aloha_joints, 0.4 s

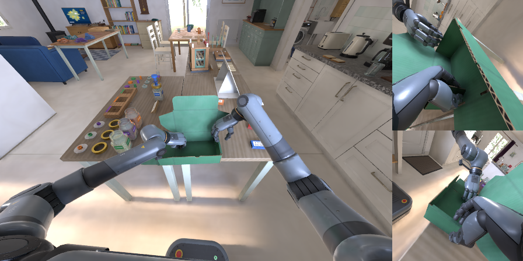R joints 40 25 -21 89 72 -96 -55, 577 -96 920, 0 -3 -100, -12 99 -3, 29, tips 17 24 124, 26 70 125, 6 69 124, -15 70 121. L joints 24 51 -45 111 46 -46 -21, 572 132 841, 34 10 -93, -37 93 -3, 0, tips 18 -42 121, 24 -57 123, 6 -55 124, -13 -53 121. Torso joints 664. Base. Head 4 45. Camera 129 4 1421, 70 5 -71, 7 -100 0
[0.427, 0.897, -0.786, 1.939, 0.804, -0.795, -0.369, 0.00, 0.018, -0.042, 0.121, 0.024, -0.057, 0.123, 0.006, -0.055, 0.124, -0.013, -0.053, 0.121, 0.693, 0.442, -0.366, 1.546, 1.249, -1.678, -0.965, 0.30, 0.017, 0.024, 0.124, 0.026, 0.070, 0.125, 0.006, 0.069, 0.124, -0.015, 0.070, 0.121, 0.664, 0.000, 0.000, 0.000, 0.069, 0.792]

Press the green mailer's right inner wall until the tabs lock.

[0.430, 0.889, -0.801, 1.909, 0.809, -0.796, -0.382, 0.00, 0.021, -0.060, 0.112, 0.023, -0.045, 0.118, 0.006, -0.049, 0.121, -0.013, -0.051, 0.120, 0.690, 0.434, -0.381, 1.514, 1.238, -1.659, -0.989, 0.31, 0.017, 0.023, 0.124, 0.026, 0.069, 0.125, 0.006, 0.070, 0.125, -0.015, 0.070, 0.121, 0.663, 0.000, 0.000, 0.000, 0.067, 0.794]
